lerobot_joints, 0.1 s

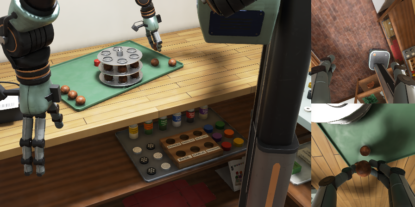R joints -25 70 92 62 -78 66, 286 -588 963, -21 -12 -97, 46 -89 1, 28, tips 0 -23 145, 12 21 146, -12 22 147. L joints -33 138 119 117 -38 121, 418 365 1153, 0 0 -100, 0 -100 0, 126, tips 0 75 145, 12 -74 147, -12 -74 147. Torso joints 894. Base. Camera 143 951 1620, 8 -85 -52, -100 -9 -1
{"right_j1.pos": -25.2, "right_j2.pos": 70.1, "right_j3.pos": 91.7, "right_j4.pos": 62.4, "right_j5.pos": -77.8, "right_j6.pos": 66.3, "right_grip.pos": 22, "right_thumb_x.pos": 0.0, "right_thumb_y.pos": -23.0, "right_thumb_z.pos": 145.0, "right_index_x.pos": 11.5, "right_index_y.pos": 21.3, "right_index_z.pos": 146.3, "right_middle_x.pos": -11.5, "right_middle_y.pos": 21.9, "right_middle_z.pos": 146.6, "left_j1.pos": -33.4, "left_j2.pos": 138.2, "left_j3.pos": 119.1, "left_j4.pos": 116.5, "left_j5.pos": -38.4, "left_j6.pos": 121.4, "left_grip.pos": 100, "left_thumb_x.pos": 0.0, "left_thumb_y.pos": 75.1, "left_thumb_z.pos": 145.4, "left_index_x.pos": 11.5, "left_index_y.pos": -74.1, "left_index_z.pos": 146.5, "left_middle_x.pos": -11.5, "left_middle_y.pos": -74.1, "left_middle_z.pos": 146.5, "t1.pos": 894.1, "forward.pos": 0.0, "left.pos": 0.0, "turn_left.pos": 0.0}

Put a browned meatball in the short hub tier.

{"right_j1.pos": -22.9, "right_j2.pos": 69.7, "right_j3.pos": 102.5, "right_j4.pos": 57.7, "right_j5.pos": -83.8, "right_j6.pos": 59.3, "right_grip.pos": 10, "right_thumb_x.pos": 0.0, "right_thumb_y.pos": -15.3, "right_thumb_z.pos": 142.9, "right_index_x.pos": 11.5, "right_index_y.pos": 16.0, "right_index_z.pos": 145.1, "right_middle_x.pos": -11.5, "right_middle_y.pos": 14.4, "right_middle_z.pos": 144.7, "left_j1.pos": -33.3, "left_j2.pos": 138.2, "left_j3.pos": 119.2, "left_j4.pos": 116.5, "left_j5.pos": -38.4, "left_j6.pos": 121.4, "left_grip.pos": 100, "left_thumb_x.pos": 0.0, "left_thumb_y.pos": 75.2, "left_thumb_z.pos": 145.4, "left_index_x.pos": 11.5, "left_index_y.pos": -74.1, "left_index_z.pos": 146.5, "left_middle_x.pos": -11.5, "left_middle_y.pos": -74.1, "left_middle_z.pos": 146.5, "t1.pos": 894.0, "forward.pos": 0.0, "left.pos": 0.0, "turn_left.pos": 0.0}
